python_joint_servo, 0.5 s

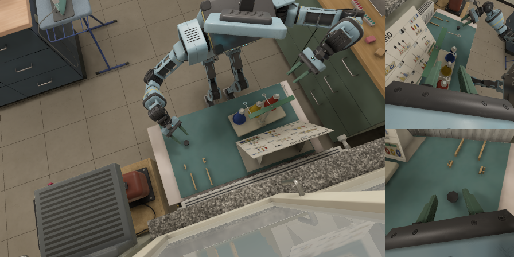R joints 21 49 32 112 -99 73 -30, 481 -468 849, 66 39 -64, 51 -86 1, 56. L joints 135 52 -70 110 -57 67 -16, 470 105 1129, 13 -75 -65, -99 -17 0, 38. Torso joints 332. Base. Camera 826 -434 2037, -30 3 -95, 34 94 -7
right.servo_j([0.370, 0.859, 0.553, 1.960, -1.734, 1.280, -0.527])
right.gripper.move(0.056)
left.servo_j([2.361, 0.902, -1.228, 1.916, -0.994, 1.165, -0.282])
left.gripper.move(0.038)
torso.move(0.332)
base.move(0.000, 0.000, 0.000)

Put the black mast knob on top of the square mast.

right.servo_j([0.374, 0.847, 0.519, 1.946, -1.754, 1.253, -0.541])
